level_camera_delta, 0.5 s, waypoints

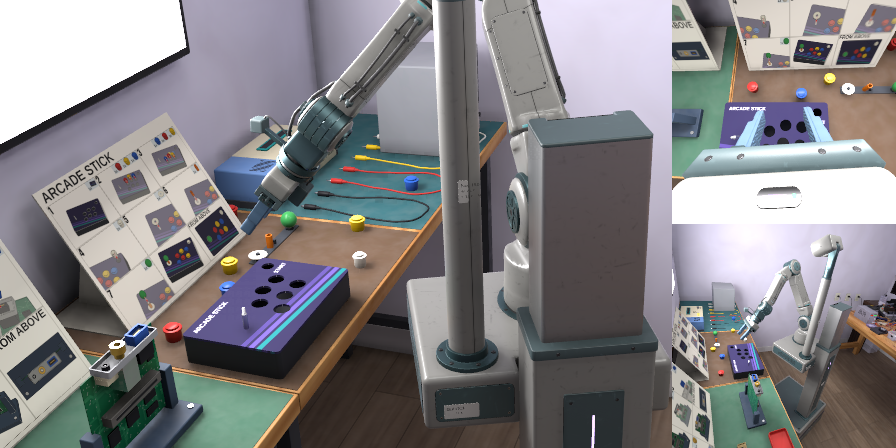R -196 671 1458, -60 77 21, 33 0 94, 55. Base. Camera 867, -4 43 90, 100 9 0

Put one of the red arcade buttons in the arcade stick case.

R340619450498481488496 B500500500
